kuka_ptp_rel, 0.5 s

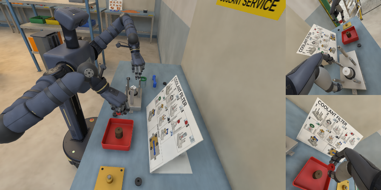R joints 105 84 -74 127 85 -86 42, 428 -337 1043, 0 0 -100, 100 3 0, 19, tips 15 28 124, 24 62 126, 6 63 125, -10 43 56, -22 41 51. L joints 135 35 -116 117 115 -42 15, 435 20 1036, 0 0 -100, -50 87 0, 74, tips 15 -3 124, 24 -91 125, 6 -92 125, -10 -40 66, -22 -40 59. Torso joints 591. Base. Camera 571 -768 1497, -7 78 -62, 99 14 6

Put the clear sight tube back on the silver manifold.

R: GRIP(4.8)
L: PTP_REL {A1 7.25, A2 3.91, A3 -7.86, A4 4.86, A5 -12.02, A6 -2.20, A7 23.94}
L: GRIP(73.7)
